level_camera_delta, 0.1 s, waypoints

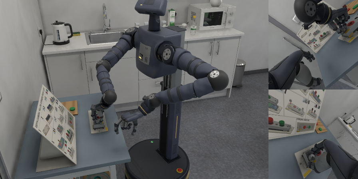R -229 834 1165, -1 100 0, -74 0 68, 21, tips 14 26 124, 24 62 126, 6 62 126, -10 42 56, -22 42 51. L -61 775 983, -25 94 -25, 95 29 13, 66, tips 15 -6 125, 24 -87 125, 7 -87 125, -10 -40 66, -21 -39 59. Base. Camera 897, -1 48 88, 100 2 0

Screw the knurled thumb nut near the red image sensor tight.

R499500499501467499509t500498500i499507499m500508499r500499504l500499503 L500500501500500500501t500500500i500501500m500500500r500500500l500500500 B500500500
